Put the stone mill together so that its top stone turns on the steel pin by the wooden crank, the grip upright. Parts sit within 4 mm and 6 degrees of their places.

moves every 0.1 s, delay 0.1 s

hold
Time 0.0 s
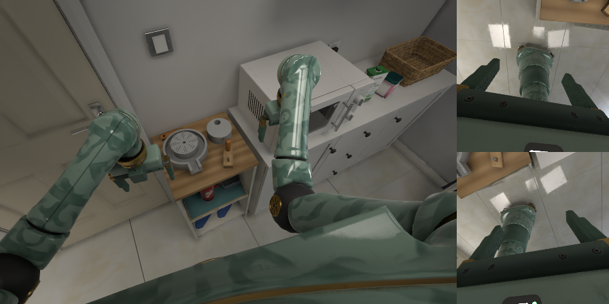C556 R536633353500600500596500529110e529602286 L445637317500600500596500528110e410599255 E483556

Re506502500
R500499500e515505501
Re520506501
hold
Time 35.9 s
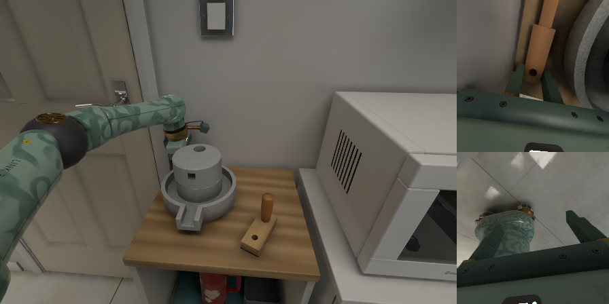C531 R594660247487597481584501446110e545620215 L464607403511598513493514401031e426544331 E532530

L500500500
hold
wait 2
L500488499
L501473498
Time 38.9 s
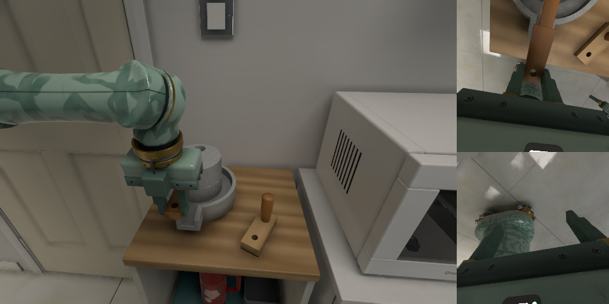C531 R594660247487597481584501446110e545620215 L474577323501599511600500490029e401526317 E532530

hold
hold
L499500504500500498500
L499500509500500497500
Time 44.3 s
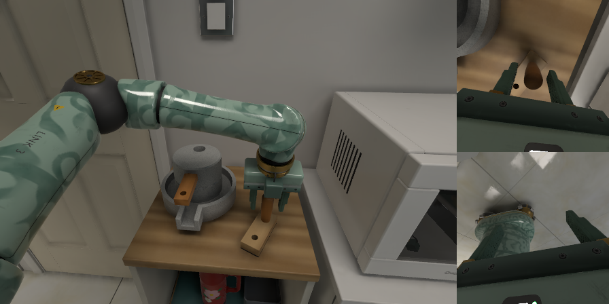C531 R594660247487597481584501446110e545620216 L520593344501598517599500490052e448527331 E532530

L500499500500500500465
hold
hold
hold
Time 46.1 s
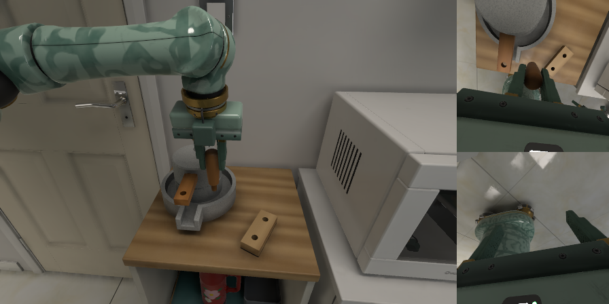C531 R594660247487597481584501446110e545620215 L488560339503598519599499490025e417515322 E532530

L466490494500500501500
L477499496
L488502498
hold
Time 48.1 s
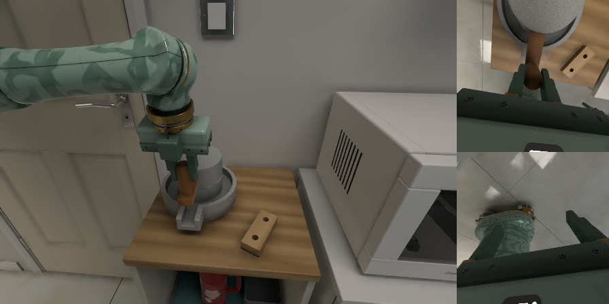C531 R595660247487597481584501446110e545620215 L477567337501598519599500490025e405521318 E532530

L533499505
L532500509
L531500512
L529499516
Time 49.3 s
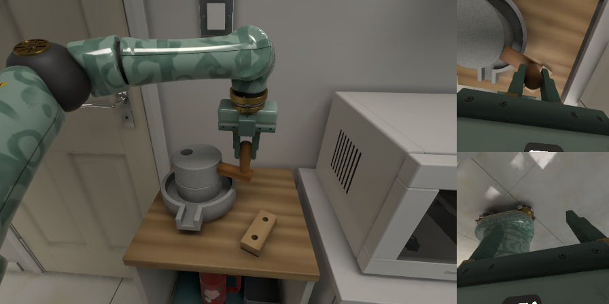C531 R594660247487597481584501446110e545620216 L508567359501598518599500490025e437517328 E532530

L503500525
L501500516
hold
hold
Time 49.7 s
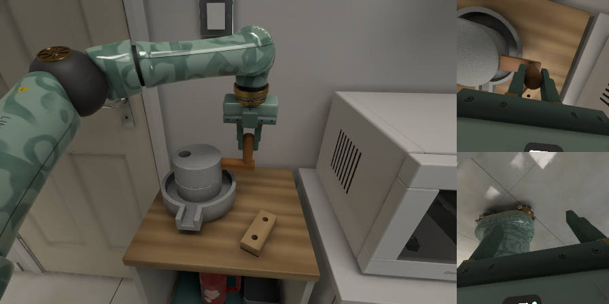C531 R594660247487597481584501446110e545620216 L510567367502598519599500490025e442520329 E532530

hold
L499500500501500501521
hold
L499500500
L499499499500500500500
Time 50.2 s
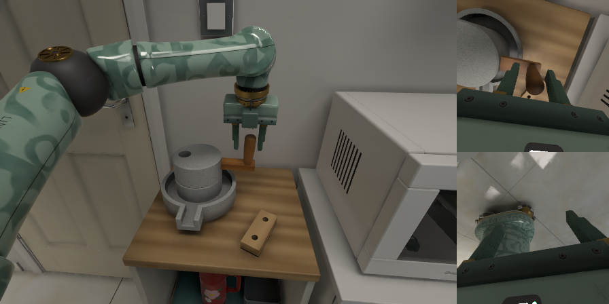C531 R594660247487597481584501446110e545620215 L510567368501598519599501490046e443519329 E532530

hold
hold
hold
hold
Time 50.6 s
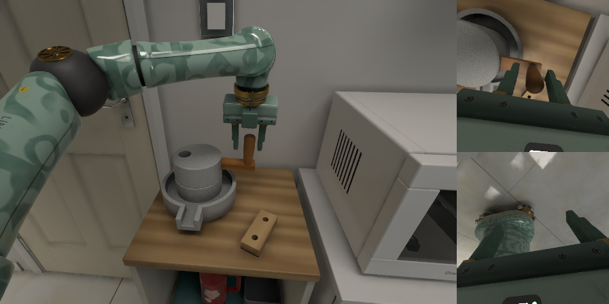C531 R594660247487597481584501446110e545620215 L510567368501598519599501490046e443519329 E532530

L500488499
L500475499
L500465496
L499460492
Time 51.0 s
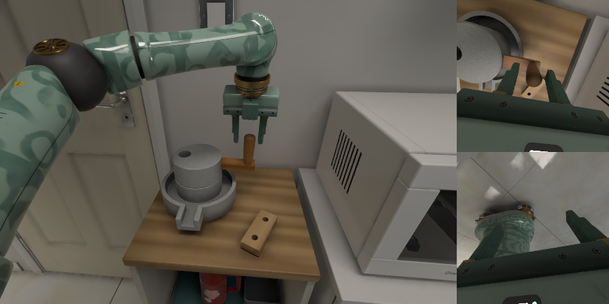C531 R594660247487597481584501446110e545620215 L510562367501598519599501490046e443517328 E532530

L498461483
L498466474
L497474474
L497482479
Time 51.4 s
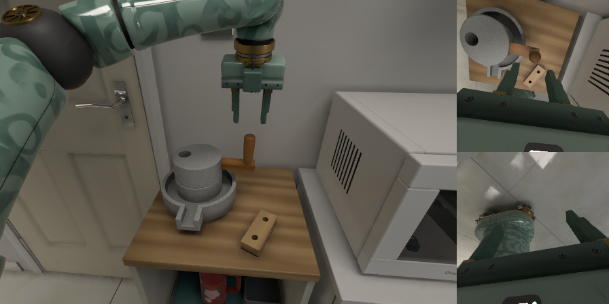C531 R594660247487597481584501446110e545620215 L509545359501598520599501490046e443508324 E532530

L499491489
L500497496
hold
hold
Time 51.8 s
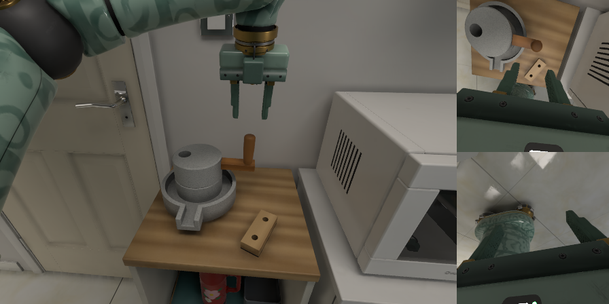C531 R594660247487597481584501446110e545620215 L509542355501598520600501490046e442505322 E532530

hold
hold
hold
hold
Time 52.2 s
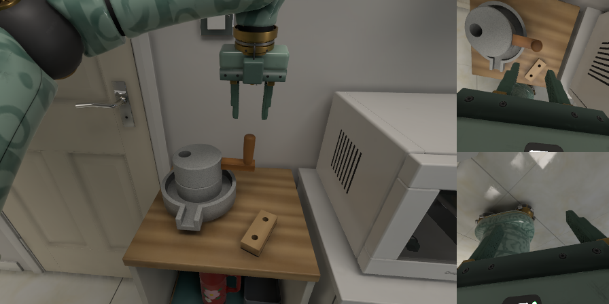C531 R594660247487597481584501446110e545620215 L509542356501598519600501490046e442505322 E532530

hold
hold
hold
hold
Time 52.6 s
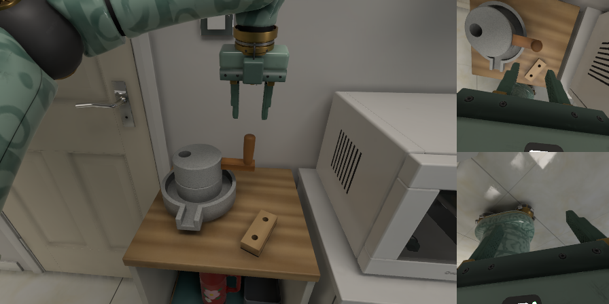C531 R594660247487597481584501446110e545620215 L509542356501598519600501490046e442505322 E532530

done
